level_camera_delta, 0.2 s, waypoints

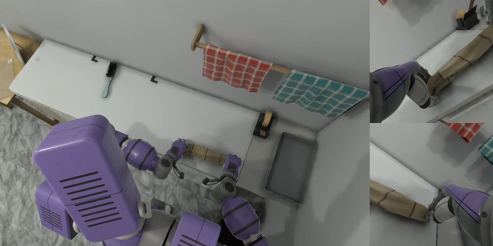R 120 1112 228, 11 96 25, 39 -27 88, 0, tips 15 39 125, 21 52 126, 4 48 125, -13 47 122. L -106 1150 292, 7 99 14, -40 16 -90, 34, tips 14 -23 124, 21 -72 125, 4 -71 125, -13 -71 121. Base. Camera 1965, -8 93 36, 100 8 0

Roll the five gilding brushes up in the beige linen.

R500500500t502517494i498487495m500496498r500500500 L500502501501500500493t501496500i500504500m500505500r500505500 B500500500
